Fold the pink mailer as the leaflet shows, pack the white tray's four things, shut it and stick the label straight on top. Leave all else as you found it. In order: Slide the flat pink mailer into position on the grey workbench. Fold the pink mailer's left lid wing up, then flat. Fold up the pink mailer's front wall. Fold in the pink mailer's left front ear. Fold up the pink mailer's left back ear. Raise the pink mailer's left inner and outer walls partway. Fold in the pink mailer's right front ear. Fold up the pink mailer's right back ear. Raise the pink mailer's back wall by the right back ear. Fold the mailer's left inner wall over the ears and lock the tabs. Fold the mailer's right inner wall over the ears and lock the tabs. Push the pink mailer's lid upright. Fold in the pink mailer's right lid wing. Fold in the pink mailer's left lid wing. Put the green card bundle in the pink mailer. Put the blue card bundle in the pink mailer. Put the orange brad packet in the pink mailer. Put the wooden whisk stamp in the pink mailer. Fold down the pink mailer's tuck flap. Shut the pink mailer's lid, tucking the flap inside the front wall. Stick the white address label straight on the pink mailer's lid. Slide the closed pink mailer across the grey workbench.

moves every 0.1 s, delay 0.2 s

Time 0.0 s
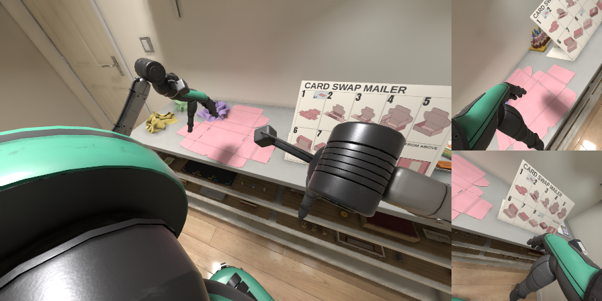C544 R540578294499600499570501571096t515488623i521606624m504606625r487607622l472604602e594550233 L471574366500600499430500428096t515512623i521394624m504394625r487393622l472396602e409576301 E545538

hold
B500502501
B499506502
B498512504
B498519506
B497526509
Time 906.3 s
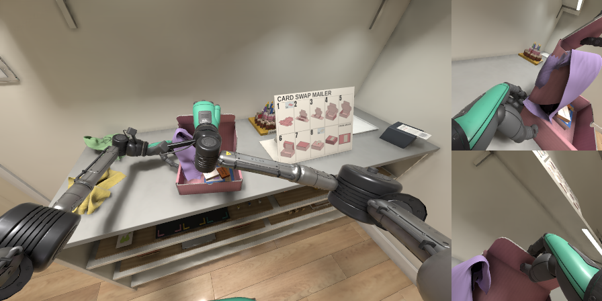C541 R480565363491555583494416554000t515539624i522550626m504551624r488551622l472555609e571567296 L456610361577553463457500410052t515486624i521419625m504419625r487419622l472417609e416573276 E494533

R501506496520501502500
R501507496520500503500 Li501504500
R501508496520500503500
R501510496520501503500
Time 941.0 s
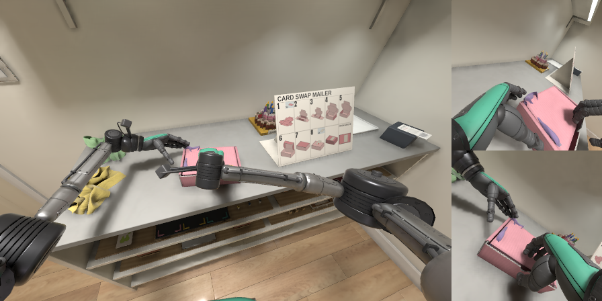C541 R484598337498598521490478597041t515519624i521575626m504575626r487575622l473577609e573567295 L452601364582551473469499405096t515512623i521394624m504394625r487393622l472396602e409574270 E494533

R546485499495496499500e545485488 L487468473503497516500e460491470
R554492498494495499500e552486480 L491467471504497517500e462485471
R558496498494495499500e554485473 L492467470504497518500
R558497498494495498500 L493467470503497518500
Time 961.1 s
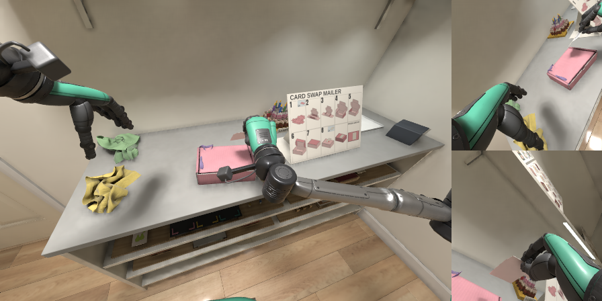C541 R514569351493558581495418558000t515541624i521551625m504554625r487547621l473551609e603562280 L438554322500600499476499403094t515508624i521399625m504399625r487398622l472398604e378548248 E494533

R470521516501504500500 L523524525501519499500t500494500i500505500m500505500r500504500l501504502
R475517512501503500500 L524524525501519499500t500494500i500505500m500505500r500504500
R482513509500502500500 L524524525502520500500t500494500i500505500m500505500r500504500l500502501
R491507505 L524523525502520500500t500494500i500505500m500505500r500504500l500503502
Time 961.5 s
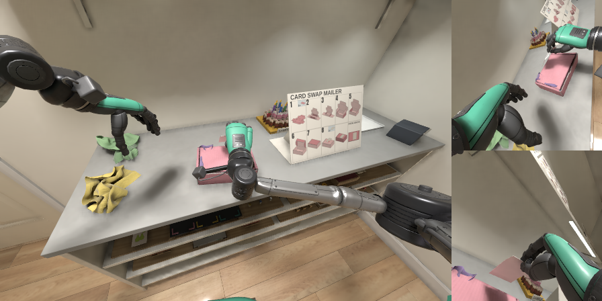C541 R502578358498557582498418557000t515541624i522551625m504554625r487547621l473551609e588570287 L448564333501600499450500413080t515501624i521406625m504405625r487403622l473402606e385554257 E494533

L524523525501519499500t500494500i500505500m500505500r500504500l500504502
L524524525501519499500t500494500i500505500m500505500r500504500l500504502
L524524525501520499500t500495500i500505500m500505500r500504500l500505502
L524524525501520499500t500495500i500505500m500505500r500504500
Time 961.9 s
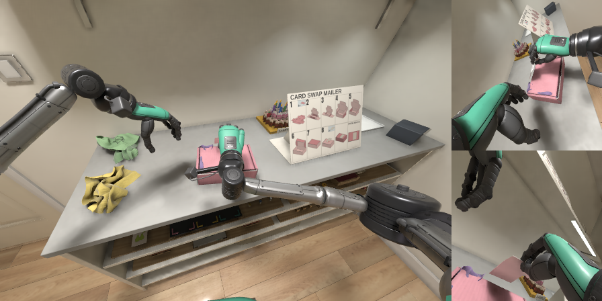C541 R499580359499557582499418557000t515541624i522551625m504554625r487547621l473551609e585571288 L458574343501600500428501431066t515493624i521413625m504412625r487408622l473407608e393559266 E494533

L524523525501519499500t500495500i500505500m500505500r500504500l500504501
L523523525502519499500t500496500i500505500m500505500r500504500l500504500
L523523524502519499500t500496500i500505500m500505500r500505500l500504500
L520520522501517500500t500497500i500505500m500505500r500505500l500504500
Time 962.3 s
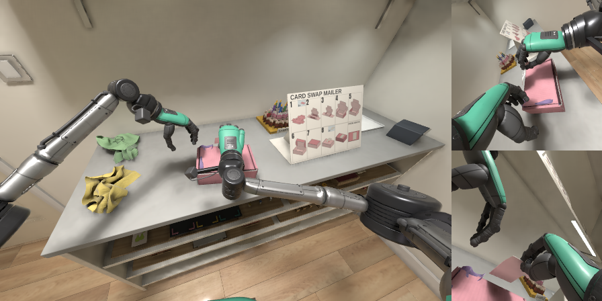C541 R499580359499557582499418557000t515541624i522551625m504554625r487547621l473551609e585571288 L467585354503600500411502454054t515487624i521419625m504418625r487413622l473413609e406562275 E494533

L517516517501514500500t500496500i500505500m500505500r500505500l500505500
L510509510501508500500i500505500m500505500r500505500
Rt503511496 Lt500497500i500505500m500505500r500505500l500504500
Lt500497500i500505500m500505500r500505500l500504500
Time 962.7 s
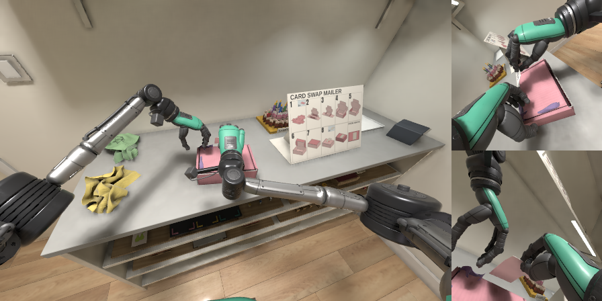C541 R499580359499557582499418557000t515541624i522551625m504554625r487547621l473551609e585571288 L474592361503600500404503473043t515483624i521426625m504424625r487419622l473419609e417561282 E494533

Lt500497500i501505500m500505500r500506500l500504500
Lt500496500i501505500m500505500r500506500l500504500
L500500500t500496500i500505500m500505500r500506500l500504500
Lt500496500i500505500m500505500r500506500l500504500
